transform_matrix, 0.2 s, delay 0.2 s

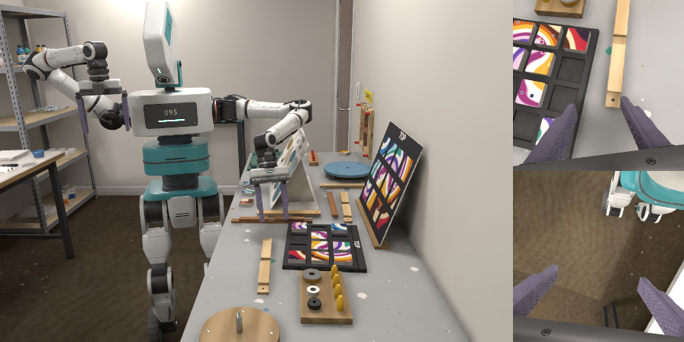R 307 -212 368, 0 0 -100, 0 100 0, 128. L 546 328 80, 43 2 -90, 4 -100 0, 70. Base. Camera 1730 107 633, -94 13 -31, 15 99 -4
right matrix: -1.000 0.000 -0.001 0.307 0.000 1.000 0.001 -0.212 0.001 0.001 -1.000 0.368; gripper: 0.128
left matrix: 0.901 0.040 0.432 0.546 0.036 -0.999 0.018 0.328 0.432 -0.001 -0.902 0.080; gripper: 0.070
base: 0.000 0.000 0.000

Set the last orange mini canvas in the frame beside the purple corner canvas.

right matrix: -1.000 0.000 0.001 0.307 0.000 1.000 0.000 -0.212 -0.001 0.000 -1.000 0.368
left matrix: 0.864 0.300 0.405 0.443 0.273 -0.954 0.126 0.303 0.424 0.002 -0.906 0.079
